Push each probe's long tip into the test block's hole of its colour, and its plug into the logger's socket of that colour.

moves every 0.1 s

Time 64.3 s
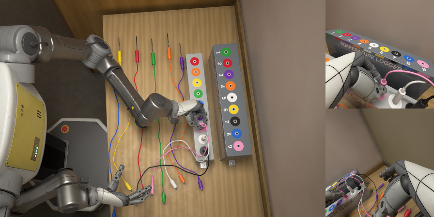C576 R474812265556551566576500435104t509490633i525612635m507613635r489613631e346815228 L537833318547571448429496430001t516462634i517438635m507451568r489453560e432812384

L501509500t505461480
Lt504469487i506530485
L500505500t501489497i502511497
L499501500t500501500i500499500
L499500500
hold
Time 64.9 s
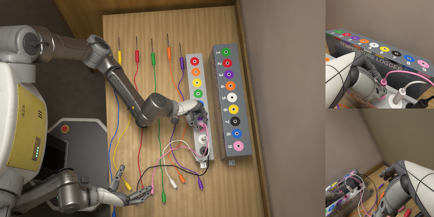C576 R474813265556551566576500435104t509490633i525612635m507613635r489613631e346816228 L537833318547572448429495429005t516465634i517436636m507451568r489453560e432812384

Lt500500499i500499500
L498498500t500502500i500497500
L496493503t499505500i499493500m500501503r500502503
L494486506m500502505r500503507e501496510
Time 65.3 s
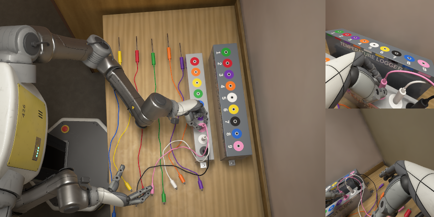C576 R474812264556551566576500435104t509490633i525612635m507613635r489613631e346815228 L536833318546572449429495429008t516467634i517433636m507452569r489453561e431812385

L491480509i499496500m500501508r500503507
L490477510r500502507
L493484507t500499500m499499504
L497493503m499500502r500500503
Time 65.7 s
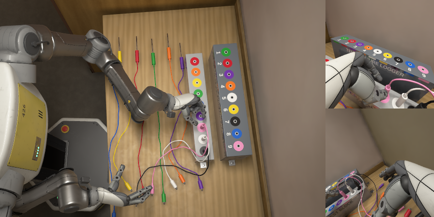C576 R474812265556551566576500436104t509490633i525612635m507613635r489613631e346815228 L533825321547572449429495429013t515470634i516429636m507453576r489457569e431810389

Lm500500502
Lm500500502r500500501
Lm500500502
Lm500500502e492508488
Le483517475
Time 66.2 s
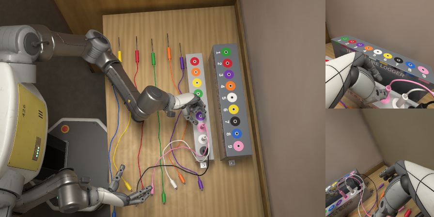C576 R474812265556551566576500435104t509490633i525612635m507613635r489613631e346815228 L533825322546572449429495429012t515469634i516429636m507453579r489457571e430811388

Le479521466
L499499499e479519462
Le482515465
hold
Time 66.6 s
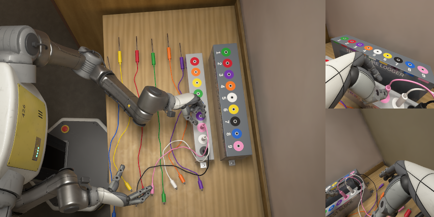C576 R474812264556551566576500435104t509490633i525612635m507613635r489613631e346815228 L533825322546572448429495430012t515469634i516429636m507453580r489457571e422819374

hold
hold
hold
hold
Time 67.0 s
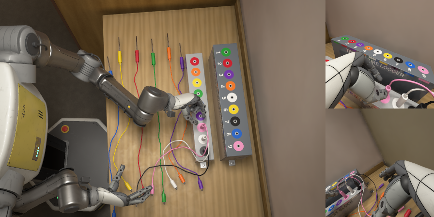C576 R474812265556551566576500435104t509490633i525612635m507613635r489613631e346816228 L533825322546572449429495429012t515469634i516429636m507453580r489457571e421819372

L498485505501501500500
L497472512503502501500
L494469528506504503500
L492476542509506505500
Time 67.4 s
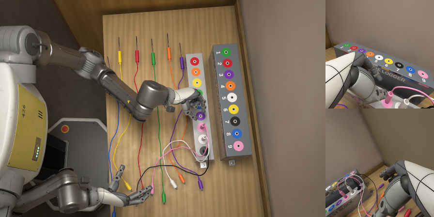C576 R474812264556551566576500435104t509490633i525612635m507613635r489613631e346816228 L532817327544575450427497431012t515469634i516429636m507453580r489457571e424817377

L490486552510507506500e503483547
L489495555511507506500e497481551
L488503557511507506500
L489507556511508506500
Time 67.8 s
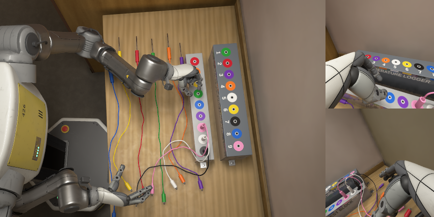C576 R474812265556551566576500436104t509490633i525612635m507613635r489613631e346815228 L527815349533585459421500438012t515469634i516429636m507453580r489457571e422811396

L489510555511508507500
L489513554512507507500e484477542
L489516553512507506500e483476539
L490519552512507506500e482476535
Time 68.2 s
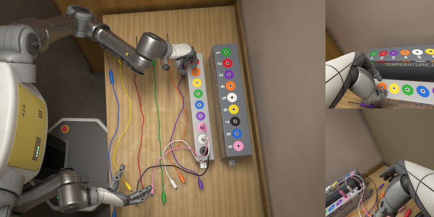C576 R474812265556551566576500436104t509490633i525612635m507613635r489613631e346815228 L523821372520593470415502448012t515469634i516429636m507453580r489457571e415801414

L490522551511507506500e483477530
L491525549511507506500e485479526
L491531545511507506500
L493535540511507505500
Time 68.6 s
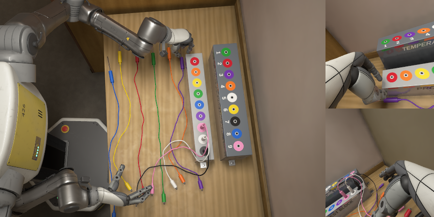C576 R474812265556551566576500435104t509490633i525612635m507613635r489613631e346815228 L519832393510598483410501457012t515469634i516429636m507453580r489457571e409793424

L495539529510507505500
L498538518509506504500
L500534505507504503500
L501527498505502502500
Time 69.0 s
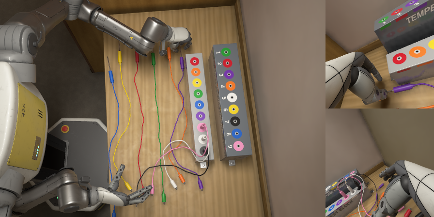C576 R474812265556551566576500435104t509490633i525612635m507613635r489613631e346815228 L518848403502600495406500465012t515469634i516429636m507453580r489457571e408793424

L500515496
hold
hold
hold
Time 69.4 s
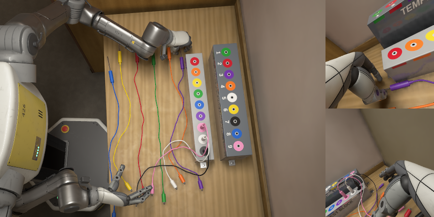C576 R474812265556551566576500435104t509490633i525612635m507613635r489613631e346815228 L518852402501600497406500466012t515469634i516429636m507453580r489457571e409795423

L501509493
L503518487
L503521487
L501516493e503507492
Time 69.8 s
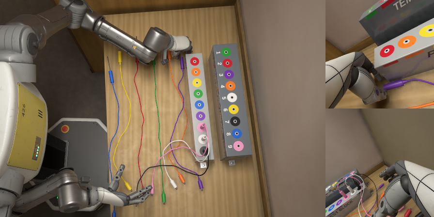C576 R474812265556551566576500435104t509490633i525612635m507613635r489613631e346815228 L519858399501600497406500466012t515469634i516429636m507453580r489457571e410799419

L500512497e501503496
L499508499
L499503499
hold
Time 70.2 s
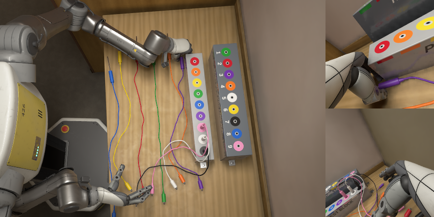C576 R474812265556551566576500435104t509490633i525612635m507613635r489613631e346815228 L519861398502600497406500466012t515469634i516429635m507453580r489457571e411799417

Lt500501500
hold
Lt500499500i500502500
Lt500496500i500505500
hold
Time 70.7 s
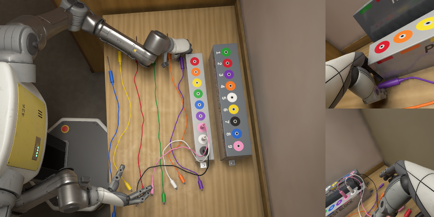C576 R474812265556551566576500435104t509490633i525612635m507613635r489613631e346815228 L519861398502600497406501466009t516467634i516430636m507453580r489457571e411800417

Lt501496500i501506500
Lt501496500i501507499
Li501508499
Lt501496500i501507499
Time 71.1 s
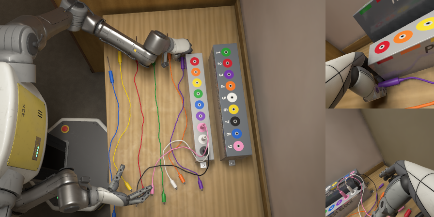C576 R474812265556551566576500435104t509490633i525612635m507613635r489613631e346815228 L519861398502600497406501466004t516464634i517434636m507453580r489457571e411800417

Lt500496499i501506498
Lt501488496i502514495m500500497r500499498
Lt502481493i504521492r500500497
Lt502479492i504521492m500500496r500500497
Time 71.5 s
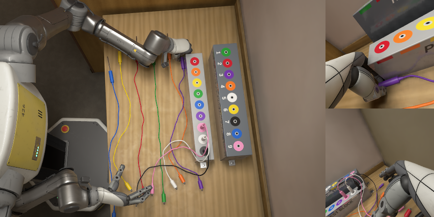C576 R474812265556551566576500435104t509490633i525612635m507613635r489613631e346815228 L519861398502600497406501466002t516462634i517436635m507453578r489456569e410800417

Lt502480493m500500497r500500497
L498500499t502480493m500500497r500500497
L496495499t502480493m500500497r500500497
L493489499500502500500t502480493m500500497r500500497
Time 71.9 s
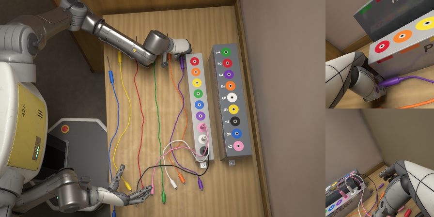C576 R474813265556551566576500435104t509490633i525612635m507613635r489613631e346815228 L518861398501600497406500466001t517462634i519436635m507453573r489457565e410799418

L485481499500503500500t502480493m500500497r500499497
L475479498500503500500t502480493m500500497r500499497
L466484493500503500500t502480493m500500497
L462492488499504500500t502480493m500499497r500499498
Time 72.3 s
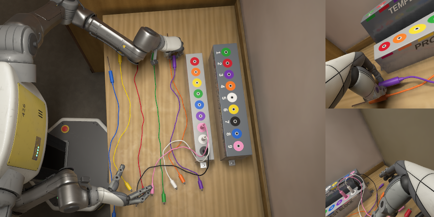C576 R474812265556551566576500436104t509490633i525612635m507613635r489613631e345815228 L508854396502600497405501470001t517462634i519436636m507453570r489455562e402796423

L466502483500504501500t502480493
L474510480500503501500t502480493r500498499
L485515482t503480493e490508493
L492516488t503480493e495507493
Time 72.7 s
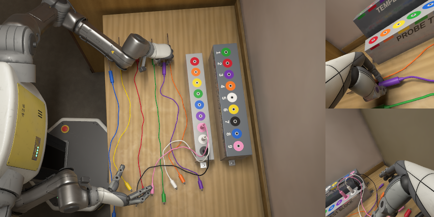C576 R474812265556551566576500435104t509490633i525612635m507613635r489613631e346815228 L499858390501600497404500473002t517462634i519436636m507452568r489453560e394798422

L497513494
L499508498
L499503499
hold
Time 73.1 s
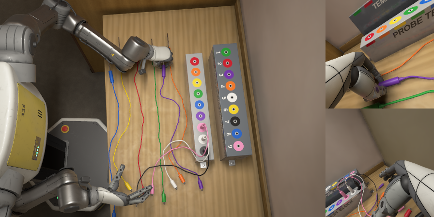C576 R474812265556551566576500435104t509490633i525612635m507613635r489613631e346815228 L499861389501600497404500473002t517462634i519436636m507452568r489453560e393800420

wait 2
Lt502490497i501511497
Lt500499500i500500501
Lt500501500i500499500
hold
Lt500500499i500499499
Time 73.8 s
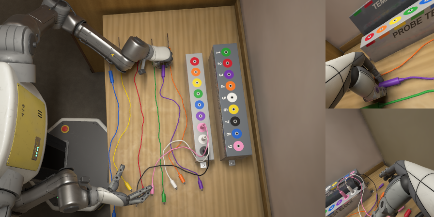C576 R474812265556551566576500435104t509490633i525612635m507613635r489613631e346815228 L498861389501600497404500473005t516464635i519435636m507452568r489453560e393800420

Li500498500
Lt499504499i499494500m500500501
Lt499506500i498492500m500501506r500502505
Li498491500r500503507
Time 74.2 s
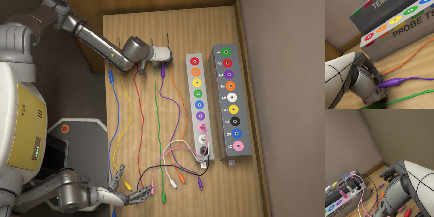C576 R474812265556551566576500435104t509490633i525612635m507613635r489613631e346815228 L498861389501600496404500473010t516468634i518432635m507452570r489454561e393800420

Lt500502500i498493500m500500507r500503507
Li498495500r500501506
Li499500500m499500506r500500504
L500496498503501500500t500494499i500504499m499500503
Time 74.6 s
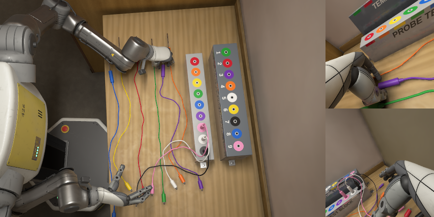C576 R474812265556551566576500435104t509490633i525612635m507613635r489613631e346815228 L498861389501600496404500473014t515470634i516426635m507453577r489457570e393800420

L500488494507502500500t501486497i502512498m500500499r500499498
L500484491512504501500t502480494i503519495m500500497r500500497
L500487490516505502500t501484495m500500497r500500497
L500493490518506503500t497512503i498492503m500500504r500501503
